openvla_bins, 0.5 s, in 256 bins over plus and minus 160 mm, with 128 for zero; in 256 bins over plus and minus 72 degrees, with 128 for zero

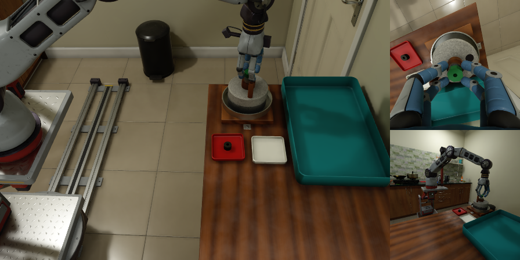R 170 -182 1021, 5 66 75, 39 -70 60, 24, tips 19 -20 147, 18 20 146, -18 20 146, -18 -20 147. Camera 1624, -5 -66 -75

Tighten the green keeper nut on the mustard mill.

128 128 128 123 58 50 50 128 128 128 128 128 128 128 128 128 128 128 128
